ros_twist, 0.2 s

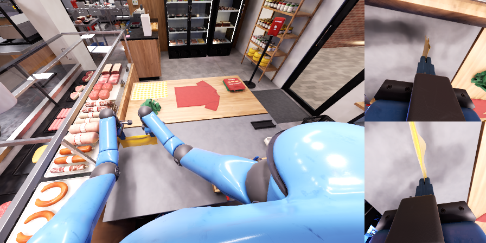R 612 -7 166, 0 0 -100, 96 -27 0, 2. L 665 186 166, 0 0 -100, 96 -26 0, 2. Base. Camera 102 -28 872, 60 -23 -77, -36 -93 0

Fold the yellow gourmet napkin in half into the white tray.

right_twist: {linear: {x: 0.000, y: 0.001, z: 0.082}, angular: {x: 0.00, y: 0.00, z: 0.00}}
right_gripper: {position: 0.000}
left_twist: {linear: {x: 0.000, y: 0.000, z: 0.083}, angular: {x: 0.00, y: 0.00, z: 0.00}}
left_gripper: {position: 0.000}
cmd_vel: {linear: {x: 0.000, y: 0.000}, angular: {z: 0.00}}
